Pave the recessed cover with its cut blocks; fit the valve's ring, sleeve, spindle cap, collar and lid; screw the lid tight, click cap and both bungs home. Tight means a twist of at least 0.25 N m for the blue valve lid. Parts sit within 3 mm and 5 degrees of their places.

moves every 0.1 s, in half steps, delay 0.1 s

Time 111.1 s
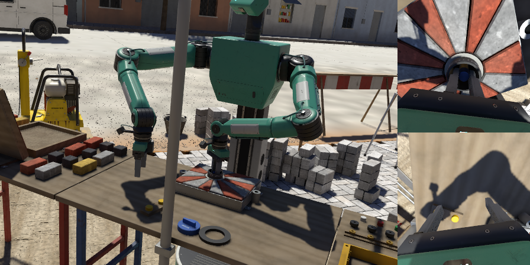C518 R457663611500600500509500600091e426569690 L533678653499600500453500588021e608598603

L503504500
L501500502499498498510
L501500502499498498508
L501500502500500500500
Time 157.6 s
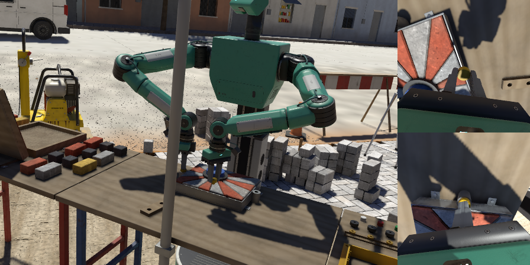C518 R498677661500600499515501599000e424577694 L531667613499600500421499439026e617583598

L617502532502486499500e603492510
L615504533502486499500e602490515
L613506532502488499500e603492522
L609514530502490499500
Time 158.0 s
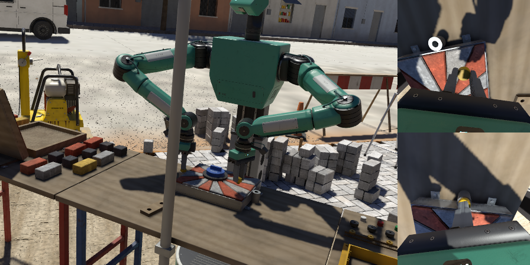C518 R498677661499600500515500599000e424577694 L557667620499600500428500431026e640582600

L596520527500492500500
L562528518499494498500
L532528509
L511518502
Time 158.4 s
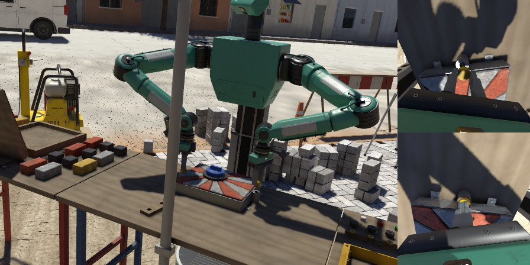C518 R498677661499600500515500599000e424577694 L574672625500600500432500427026e659582607

hold
hold
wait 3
L498500497
hold
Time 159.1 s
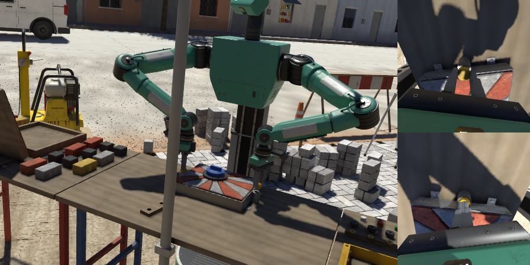C518 R498677661499600500515500599000e424577694 L575674626500600500432500427026e659583607

hold
hold
R502526503 L500508500
R502514503 L501518502
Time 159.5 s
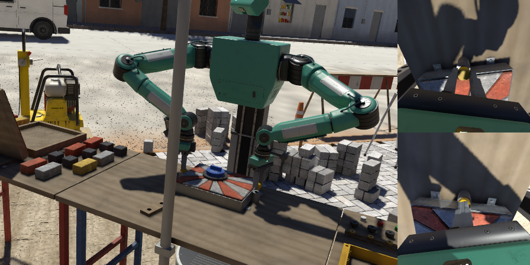C518 R498677661499600500515500599000e424577694 L575674625500600500432500427026e659583607

R502506503 L501518502
R500494503 L501514502
R488480504 L501512504e493502498
R470466510 L501514504e492500496
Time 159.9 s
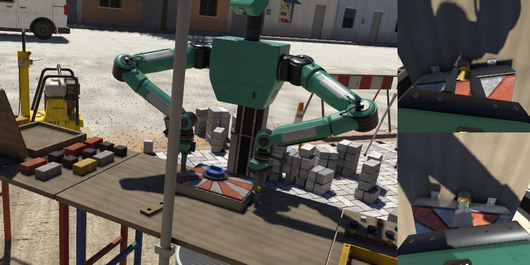C518 R498676661500600500515500599000e424577695 L575678625500600500432500427026e659585608

R442460516e463454551
R416458521 L502514503503500500510
R400456523
R395458524500500500540
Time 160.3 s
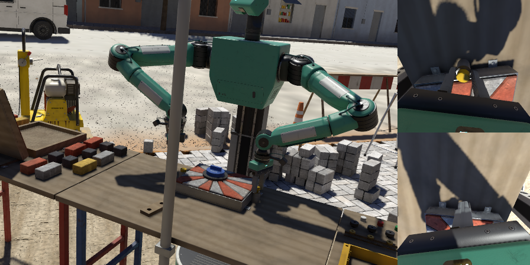C518 R483667664500600500515500599000e416568706 L575679625500600501431500427036e658585607

R397460526500500500540e463480613
R405468527501500502540e475494602 L501496504
R426482521500500503540e484492572 L500490503
R453492511498500501540e493494538 L500482500
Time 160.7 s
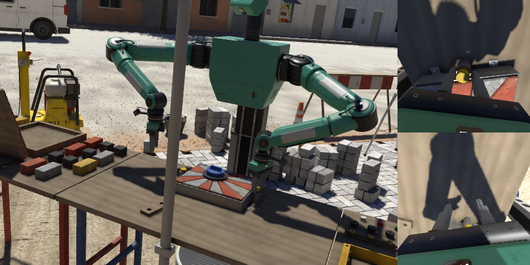C518 R461659669500600500515500599063e407562731 L575679625500600501431500427036e658585607

R478498504501500502537 L502480499
L502482499
R501500502 L503490500
L502496503500500500464
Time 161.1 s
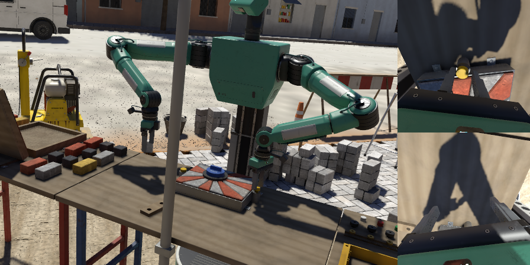C518 R456659670500600500515500599110e406561737 L575675625500600501431500427036e659583607

hold
hold
hold
hold
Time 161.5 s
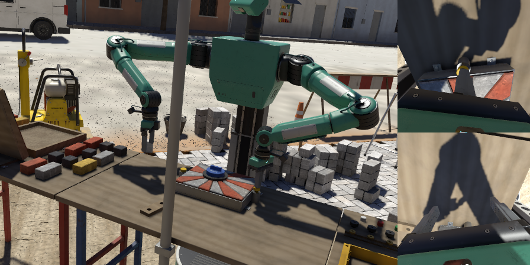C518 R456659670500600500515500599110e406561737 L575675625500600501431501427000e659583607

L501508502
L501518502
L502524503
L502530506500500500500
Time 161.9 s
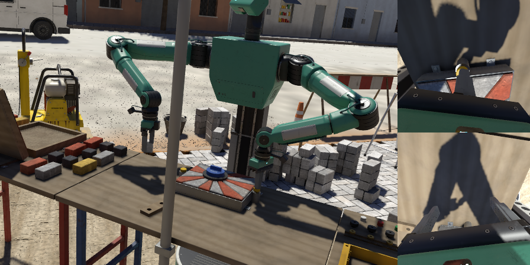C518 R456659670500600500515500599110e406561737 L575676624500600500432500427000e659584607

L500536507
L500542507
hold
hold
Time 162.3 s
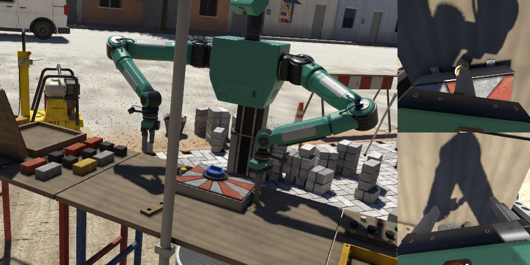C518 R456659671500600500515500599110e406561737 L575678624500600499431499427000e659585607

hold
hold
R499498498
R498498497
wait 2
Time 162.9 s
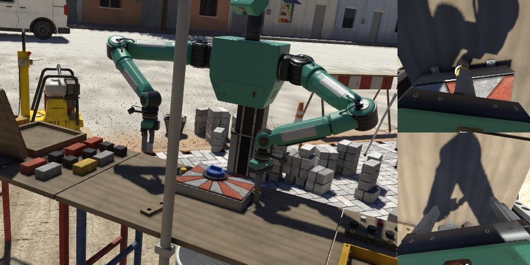C518 R456659670500600500515500599110e406561736 L575678624500600499431500427000e658585607

hold
L500524507
L500514507
L500504507
L500494507e502494499
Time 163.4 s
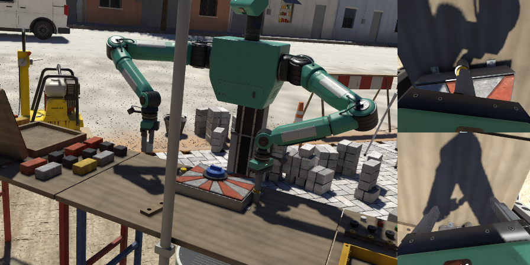C518 R456659670500600500515500599110e406561737 L575678624501600500431500427000e659585607

L509478498e513480500
L521460481e528470507
L541448459e551458517
L560442440e566450528
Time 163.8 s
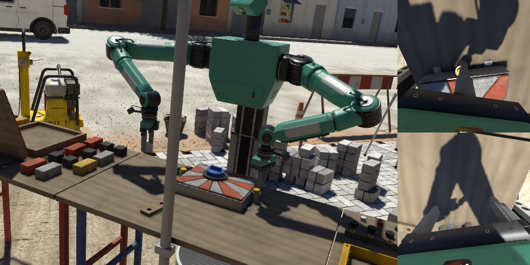C518 R456659670500600500515500599110e406561737 L578672622500600500431500427000e662581608

L568444431e572452536
L565450430500500500540e562460536
L550466447500500500540
L533484465500500500540
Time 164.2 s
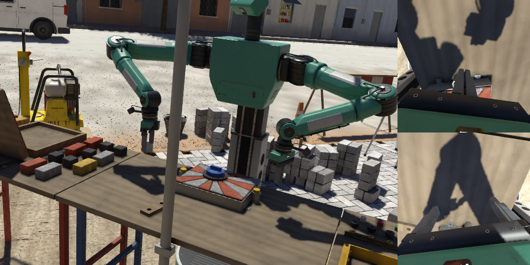C518 R456659670500600500515500599110e406561737 L592660607499600500432500427013e677571616

L517494482500500500540
L505498496500500500540
L500500503499500498540
L500500503499500498528
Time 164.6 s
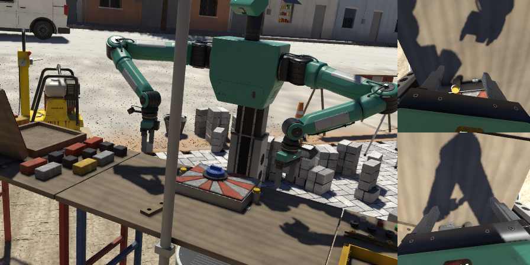C518 R456659670500600500515500599110e406561737 L595659603499600501431500427092e681569618

hold
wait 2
L501500504
L502500506
hold
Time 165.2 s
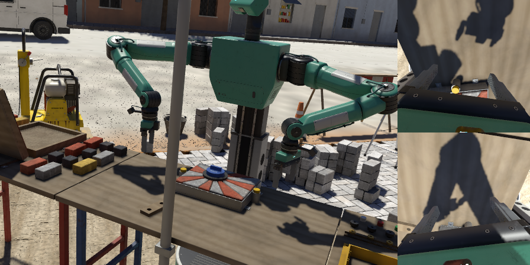C518 R456659670500600500515500599110e406561737 L595659603500600500431500427110e681570618

hold
hold
hold
hold
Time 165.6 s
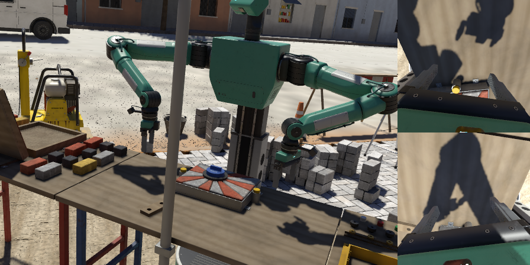C518 R456659670500600500515500599110e406561737 L595659604500600500431500427110e681570618

hold
hold
hold
hold
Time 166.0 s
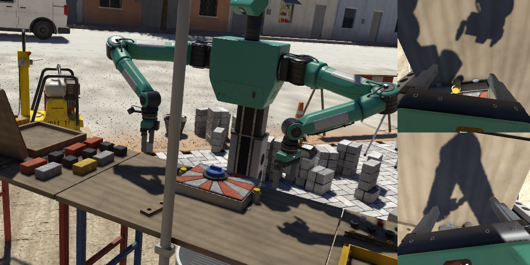C518 R456659670500600500515500599110e406561737 L595659604500600500431500427110e681570618

done
